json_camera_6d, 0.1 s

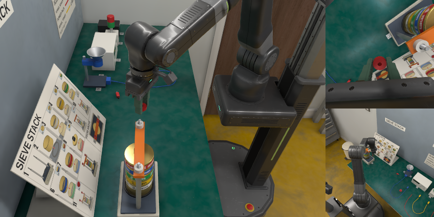R -63 -7 838, -7 73 68, -44 59 -68, 29. Base. Camera 1602, 6 -73 -68
{"arm": {"position": [-0.063, -0.007, 0.838], "rotation": [0.894, 0.348, -0.283, -0.443, 0.589, -0.676], "gripper": 0.029}, "base": [0.000, 0.000, 0.000]}

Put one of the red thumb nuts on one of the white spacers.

{"arm": {"position": [-0.060, -0.022, 0.799], "rotation": [0.955, 0.246, -0.168, -0.290, 0.638, -0.713], "gripper": 0.000}, "base": [0.000, 0.000, 0.000]}
